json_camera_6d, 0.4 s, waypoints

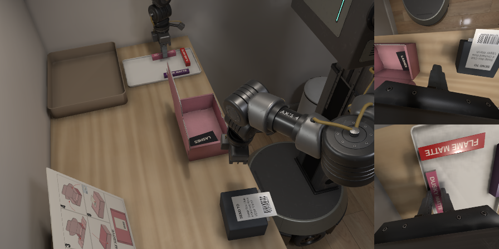R -104 -323 1527, 3 65 76, 29 72 -63, 21. L 134 96 989, -1 52 85, -2 85 -52, 0. Camera 1770, -3 -65 -76
{"right": {"position": [-0.104, -0.323, 1.527], "rotation": [0.955, -0.241, 0.171, 0.294, 0.722, -0.626], "gripper": 0.021}, "left": {"position": [0.134, 0.096, 0.989], "rotation": [1.000, 0.021, 0.002, -0.017, 0.855, -0.519], "gripper": 0.000}}

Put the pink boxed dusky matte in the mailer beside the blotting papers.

{"right": {"position": [-0.104, -0.323, 1.527], "rotation": [0.956, -0.239, 0.172, 0.293, 0.722, -0.626], "gripper": 0.014}, "left": {"position": [0.134, 0.096, 0.989], "rotation": [1.000, 0.020, 0.003, -0.015, 0.854, -0.520], "gripper": 0.000}}
